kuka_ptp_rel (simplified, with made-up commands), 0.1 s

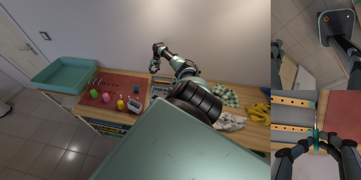R joints 14 66 61 63 -90 -66, 402 -697 1027, 1 1 -100, 77 63 1, 7, tips 0 -12 146, 12 12 146, -12 12 147. L joints -50 14 133 12 -85 90, 143 257 868, -5 -3 -100, -16 -99 4, 126, tips 0 75 145, 12 -74 147, -12 -74 147. Torso joints 846. Base. Head -50 51. Camera 98 -63 1602, 40 -48 -78, -77 -64 0

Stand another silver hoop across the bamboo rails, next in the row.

R: PTP_REL {A1 -0.14, A2 0.09, A3 0.13, A4 0.13, A5 0.04, A6 0.09}
R: GRIP(0.0)
L: PTP_REL {A1 -0.04, A2 0.08, A3 0.00, A4 0.06, A5 0.06, A6 0.05}
SET_base({forward -8.8, left -2.0, turn_left -2.56})
